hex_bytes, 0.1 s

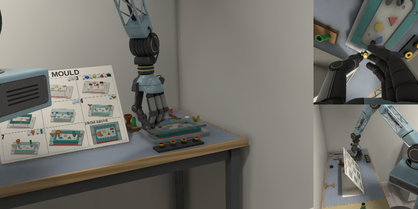R -45 335 1276, 0 100 0, 78 0 -63, 15, tips 0 -19 176, 30 13 177, 0 19 179, -30 13 177. Camera 1198, -1 21 98, 100 5 0

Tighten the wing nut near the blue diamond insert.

8007FF800800800800E15800800800800800800800800800800800800
